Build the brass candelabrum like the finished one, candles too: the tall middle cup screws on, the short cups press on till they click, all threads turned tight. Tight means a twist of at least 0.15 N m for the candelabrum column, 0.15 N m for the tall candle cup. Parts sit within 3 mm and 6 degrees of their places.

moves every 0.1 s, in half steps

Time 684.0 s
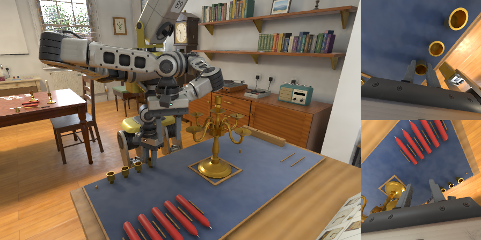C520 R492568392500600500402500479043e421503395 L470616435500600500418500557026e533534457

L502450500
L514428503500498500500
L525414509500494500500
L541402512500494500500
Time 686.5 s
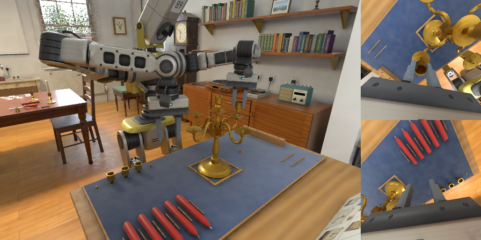C520 R492568392500600500402500479043e421503395 L559560447496600497405497530026e589512515

hold
hold
L500504500
L500510500
L500512500
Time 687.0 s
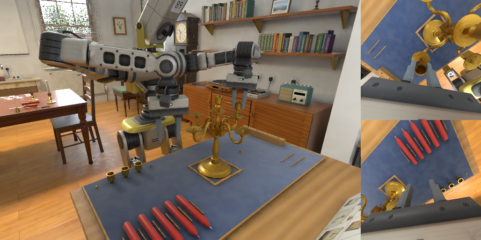C520 R492568392500600500402500479043e421503395 L559561447496600497405497530026e589512515

L500512500
L500510500
L500510500
L500510500
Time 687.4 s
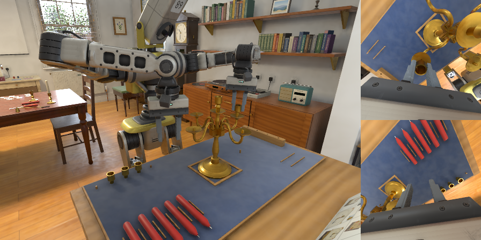C520 R492568392500600500402500479043e421503395 L559564447496600497405497530026e589513515

L498512500
L498508500
L500504500
hold
hold
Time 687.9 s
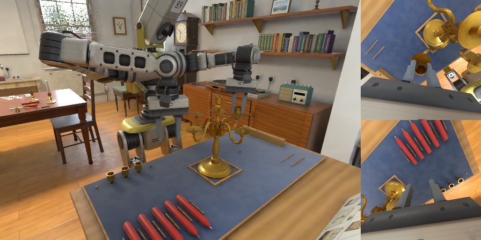C520 R492568392500600500402500479043e421503395 L559565447496600497405497530026e589514515

L502506500498500504500
L504512502493500507500
L504514502493500509500
L502516502495500510500
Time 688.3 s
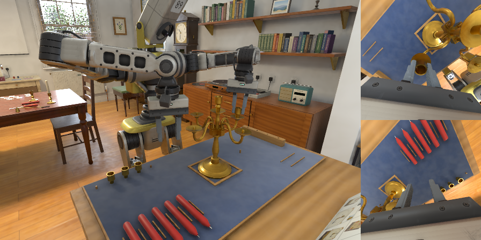C520 R492568392500600500402500479043e421503395 L559566448492599494405494530026e590516518

L502522502495500508500
L502526502495500508500
L500530502495500508500
L500532502497500506500
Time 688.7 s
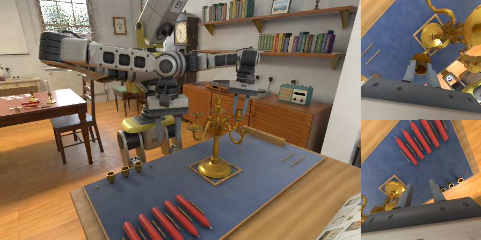C520 R492568392500600500402500479043e421503395 L560568448487599490405491530026e591518522

L498534500500500504500
L498536500502500504500
L498536500
hold
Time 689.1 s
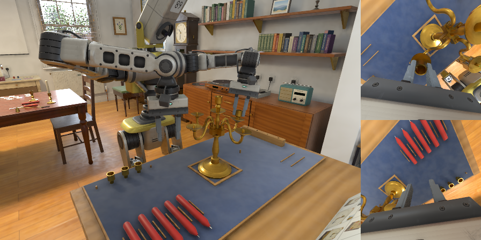C520 R492568392500600500402500479043e421503395 L560569448485598487405489530026e591519523

hold
L496522500504500498500
L496510498507500495500
L496500498509500491500e496484477
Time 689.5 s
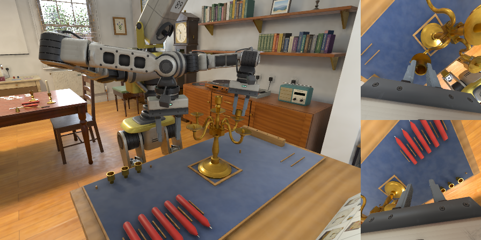C520 R492568392500600500402500479043e421503395 L560568448487599490405491530026e591518522

L494492497509500489500
L494490497509500489500
L496490498509500491517
L498494498
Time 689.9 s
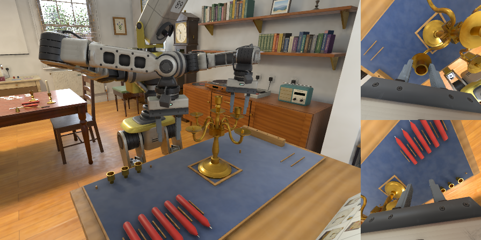C520 R492568392500600500402500479043e421503395 L559566447495600496405496530043e590515517

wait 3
L500500500
hold
hold
R483504512502488500500 L500486500
R461510528504474502500 L502472502
